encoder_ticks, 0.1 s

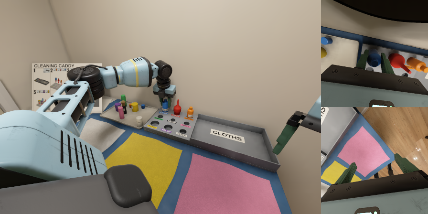R joints 149 7 -92 77 -64 97 -109, 498 19 203, 0 0 -100, 0 -100 0, 110. L joints -32 112 65 77 92 -80 38, 568 561 71, 20 10 -97, 49 -87 1, 35. Torso joints 331. Base. Head 55 30. Camera 190 74 406, 50 71 -50, 82 -57 0
3741,2123,1002,2923,1314,3150,813,110,1680,3323,2783,2929,3095,1139,2477,35,331,0,0,2048,2674,2389

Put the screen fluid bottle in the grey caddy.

3741,2123,1002,2923,1314,3150,813,110,1680,3323,2783,2928,3095,1140,2477,52,331,0,0,2048,2674,2388
